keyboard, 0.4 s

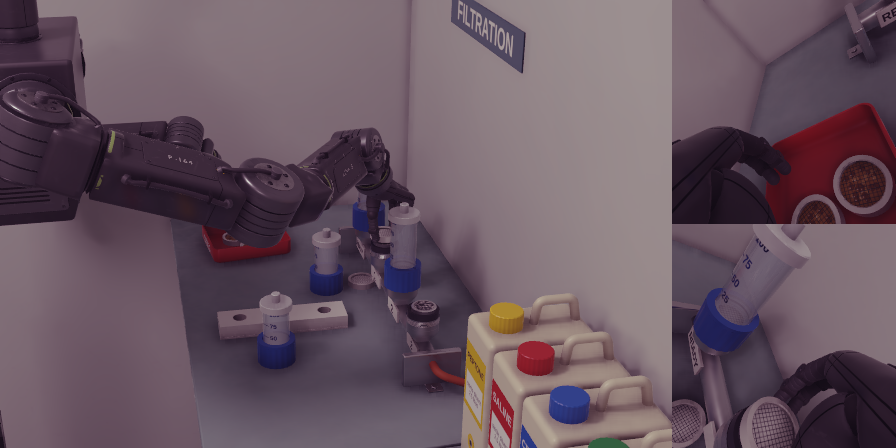R 83 724 1601, 0 100 0, 64 0 77, 42, tips 12 13 104, 20 68 106, 6 67 105, -9 35 47, -18 35 43. L -195 791 1813, 1 100 0, -75 1 -66, 61, tips 13 -2 105, 20 -76 105, 5 -76 105, -9 -34 55, -18 -32 50. Base. Camera 846, 0 41 91, 100 0 0

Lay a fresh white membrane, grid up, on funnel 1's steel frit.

R> f6 z2 thumb -2 -22 4 index 1 13 1 middle 0 11 2 L> x1
